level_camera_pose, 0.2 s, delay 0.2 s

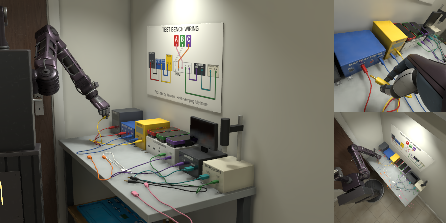R -307 384 1860, 5 94 33, 85 13 -50, 2, tips 15 27 105, 15 45 106, 6 38 53, -8 36 47, -18 35 42. Base. Camera 523, 0 19 98, 100 0 0
R423596715505594533585513450002t500500500i500500500m500500500r500500500l500500500 B500500500

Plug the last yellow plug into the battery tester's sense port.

R424600708513594532566516426000t501512496i501488495r499500500
